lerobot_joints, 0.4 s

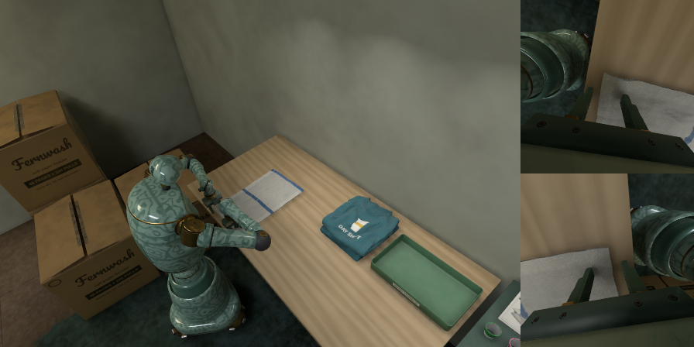R joints 74 35 -89 134 100 -116 43, 327 -107 23, 4 1 -100, -100 -5 -4, 50. L joints 74 34 -90 135 101 -118 51, 318 107 24, 4 1 -100, 100 4 4, 50. Torso joints 266. Base. Camera -33 -1202 1428, 35 66 -67, 81 -57 -14
{"right_j1.pos": 73.7, "right_j2.pos": 35.2, "right_j3.pos": -89.1, "right_j4.pos": 133.9, "right_j5.pos": 100.0, "right_j6.pos": -115.9, "right_j7.pos": 43.1, "right_grip.pos": 45, "left_j1.pos": 73.8, "left_j2.pos": 34.4, "left_j3.pos": -90.0, "left_j4.pos": 135.2, "left_j5.pos": 100.9, "left_j6.pos": -118.0, "left_j7.pos": 51.5, "left_grip.pos": 45, "t1.pos": 266.0, "forward.pos": 0.0, "left.pos": 0.0, "turn_left.pos": 0.0}

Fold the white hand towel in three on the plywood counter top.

{"right_j1.pos": 72.1, "right_j2.pos": 35.3, "right_j3.pos": -89.4, "right_j4.pos": 133.0, "right_j5.pos": 97.8, "right_j6.pos": -115.3, "right_j7.pos": 41.9, "right_grip.pos": 45, "left_j1.pos": 72.2, "left_j2.pos": 34.5, "left_j3.pos": -90.2, "left_j4.pos": 134.4, "left_j5.pos": 98.7, "left_j6.pos": -117.3, "left_j7.pos": 50.2, "left_grip.pos": 45, "t1.pos": 266.0, "forward.pos": 0.1, "left.pos": 0.0, "turn_left.pos": 0.0}
